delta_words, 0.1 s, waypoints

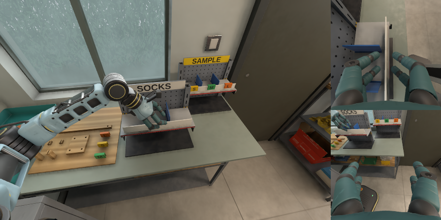R 419 345 -30, -24 48 85, 97 5 25, 112, tips 19 -66 131, 19 66 131, -19 66 131, -19 -66 131. L -23 406 363, 56 82 14, 16 6 -99, 25, tips 18 21 131, 19 -21 131, -19 -20 131, -19 20 131. Base. Head 11 44. Camera 612, 0 69 72, 100 0 0

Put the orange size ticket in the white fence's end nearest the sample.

R right 0 ccw 1 L left 20 up 30 near 2 tipnear 1 cw 1t500500500m500500500r500500500 B500500500 E500499
